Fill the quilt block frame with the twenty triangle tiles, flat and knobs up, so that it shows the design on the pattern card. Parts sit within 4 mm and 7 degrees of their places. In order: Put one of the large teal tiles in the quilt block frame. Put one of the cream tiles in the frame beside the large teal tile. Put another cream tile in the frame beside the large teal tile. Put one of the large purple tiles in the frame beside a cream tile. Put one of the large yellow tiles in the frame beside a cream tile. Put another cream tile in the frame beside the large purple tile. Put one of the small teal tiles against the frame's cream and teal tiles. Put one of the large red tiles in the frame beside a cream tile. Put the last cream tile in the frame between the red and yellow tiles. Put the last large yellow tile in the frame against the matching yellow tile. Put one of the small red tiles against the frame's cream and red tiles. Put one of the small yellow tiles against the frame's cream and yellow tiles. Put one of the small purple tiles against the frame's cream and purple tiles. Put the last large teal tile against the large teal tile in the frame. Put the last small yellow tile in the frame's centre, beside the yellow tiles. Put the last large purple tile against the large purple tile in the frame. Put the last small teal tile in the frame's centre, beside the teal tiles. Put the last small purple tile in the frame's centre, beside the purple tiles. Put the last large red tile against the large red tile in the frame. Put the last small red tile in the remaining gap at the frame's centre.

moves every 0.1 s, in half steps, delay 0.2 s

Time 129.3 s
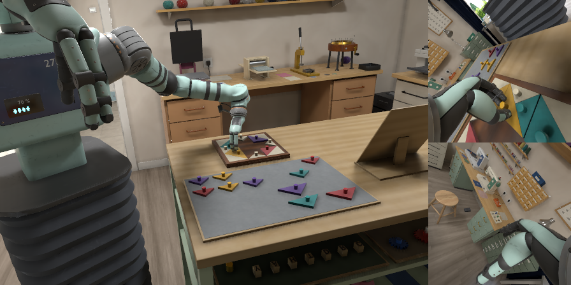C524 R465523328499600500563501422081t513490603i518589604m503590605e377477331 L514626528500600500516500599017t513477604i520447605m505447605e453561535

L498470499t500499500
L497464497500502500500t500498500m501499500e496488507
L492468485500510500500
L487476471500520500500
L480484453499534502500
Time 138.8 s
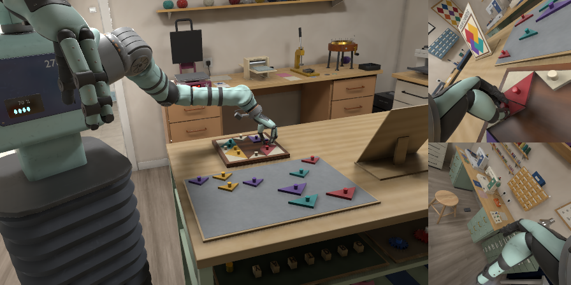C524 R465523328499600500563501422081t513490603i518589604m503590605e377477331 L545626534500600500405500532005t512473604i520455605m505456604e454570530

Lt500501500i500499500m500499500
Li500498500m500499500
Lt500502500i500497500m500498500
Lt500503500i500497500m500497500
Lt500504500i500495500m500496500
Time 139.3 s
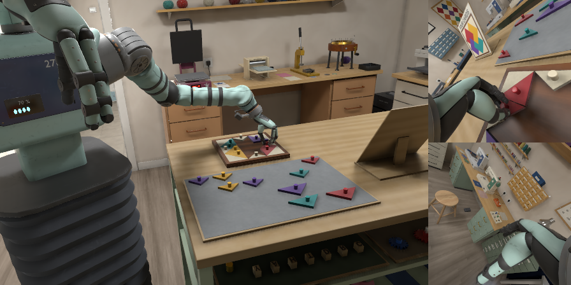C524 R465523328499600500563501422081t513490603i518589604m503590605e377477331 L545627534500600500405500532007t512474604i520454605m505454605e454570530

Lt500502500
Lt500499500
Li500499500
L498494499
L498488499
L498480499t501500500i500497500m500497500
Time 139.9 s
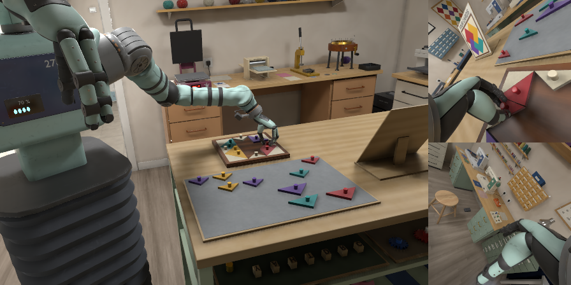C524 R465523328499600500563501422081t513490603i518589604m503590605e377477331 L545627534500600500405500532014t512476604i520449605m505450605e454570530

L498470499
L497464497500502500500t501500500m500497501
L493468490500510500500
L487474480500522500500
L478482469500536500500
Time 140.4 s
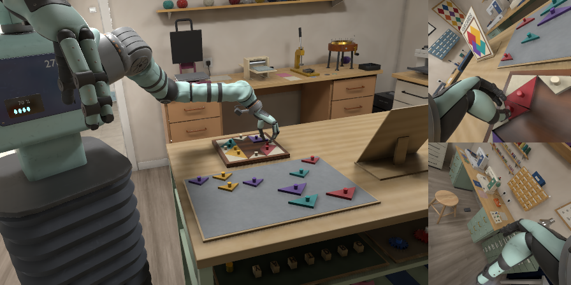C524 R465523328499600500563501422081t513490603i518589604m503590605e377477331 L545621534500600500405500533016t512475604i520446605m505447605e453567532

L473488455500550500500t500502500i500498500m500497500
L466494444500562500500
L462498437499570502500
L461498435499572502500e516504494
L461498433498572501500
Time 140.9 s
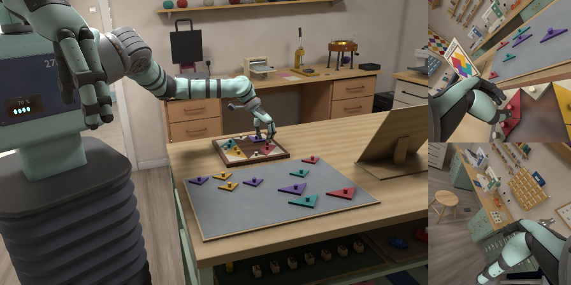C524 R465523328499600500563501422081t513490603i518589604m503590605e377477331 L540617524501600501425500566019t512477604i520445605m505445605e452565533

L461498433498574501500
L461498433499574502500
L461496433499574502500
L461496435499574502500
L461498435499572502500
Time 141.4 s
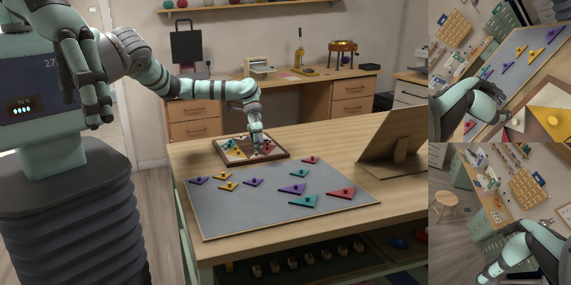C524 R465523328499600500563501422081t513490603i518589604m503590605e377477331 L528617504501600500491500600021t512477604i520444605m505444606e458564532

L461498435499572502500
L461496433499574502500
L461496433499574502500e545500482
L461498435499572502500
L461498435500572500500
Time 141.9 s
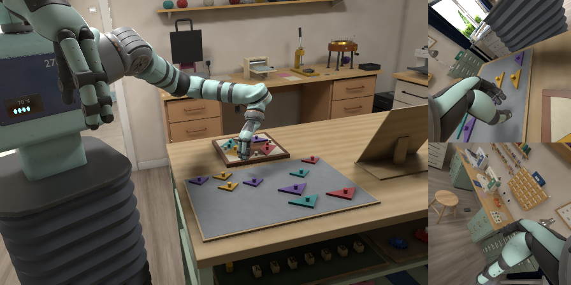C524 R465523328499600500563501422081t513490603i518589604m503590605e377477331 L519617488501600500551500586021t512477604i520444605m505444606e467562531

L461496435500574500500
L463498435499572502500
L467502442499564502500
L472506452500552500500e538512463
L478508467500536500500e523516471
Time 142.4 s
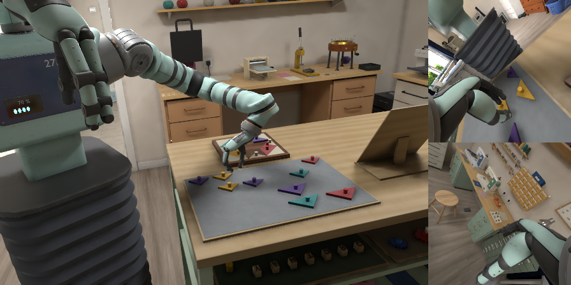C524 R465523328499600500563501422081t513490603i518589604m503590605e377477331 L509618470500600500594500534021t512477604i520444605m505444606e481561523

L485508481500522500500e514512479
L492504491498510499500
hold
L496496499500500500500
hold
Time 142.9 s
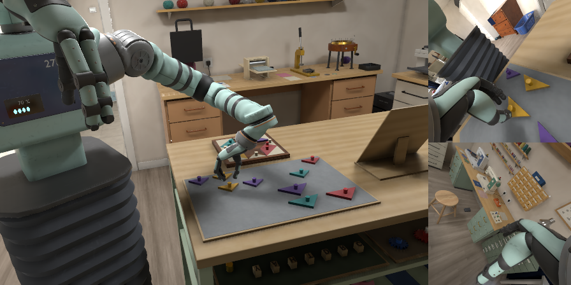C524 R465523328499600500563501422081t513490603i518589604m503590605e377477331 L505620461501600500600499503021t512477604i520444605m505444606e487564517

hold
L498506501
L498518501
L498522501
L498520499t500499500i500501500m500501500
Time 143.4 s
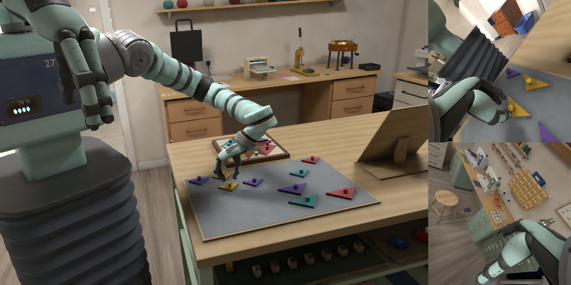C524 R465523328499600500563501422081t513490603i518589604m503590605e377477331 L504621461500600500600500503021t512477604i520444605m505444606e487565517

L498516499t501494499i499503499m500503499
L498510501500500500500t500497500i500502500m500503500
L498504501t500496500i500504500m500505500
Lt500497500m500505500
Lt500496500i500505500m500505500
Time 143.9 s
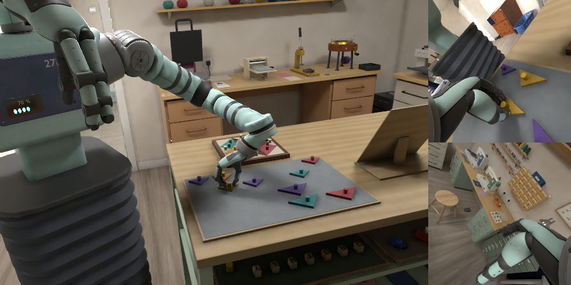C524 R465523328499600500563501422081t513490603i518589604m503590605e377477331 L505627461500600500600500503015t513474604i520446605m505447605e485568515

Lt500496500i500505500m500505500
Lt500496500i500505500m500505500
Lt500501500i500505500m500505500
Lt500498499i500501499m500501499
Lt500493498i499502499m500501499
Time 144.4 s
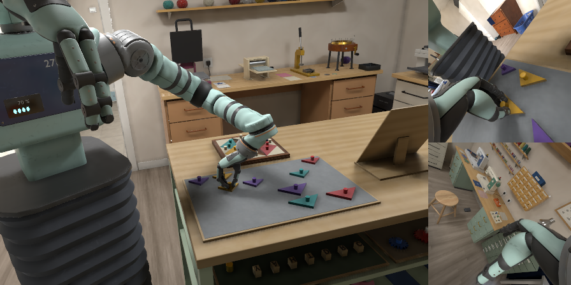C524 R465523328499600500563501422081t513490603i518589604m503590605e377477331 L505627461500600500600500503006t513471605i520452606m505454605e485568515

Lm500500499
hold
Li499503499
L496496501
L496486501
L498474501
